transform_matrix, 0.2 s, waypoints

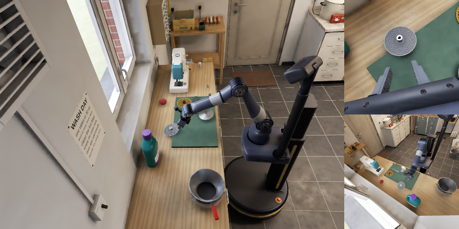R 622 36 141, 33 -25 -91, -27 -95 16, 46. Base. Camera 374 1144 1371, 19 -69 -70, -98 -16 -10
matrix: 0.903 -0.272 0.333 0.622 -0.192 -0.948 -0.253 0.036 0.384 0.164 -0.908 0.141; gripper: 0.046
base: 0.000 0.000 0.000

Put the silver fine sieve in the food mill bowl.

matrix: 0.888 -0.365 0.280 0.661 -0.294 -0.918 -0.265 0.015 0.354 0.153 -0.923 0.116
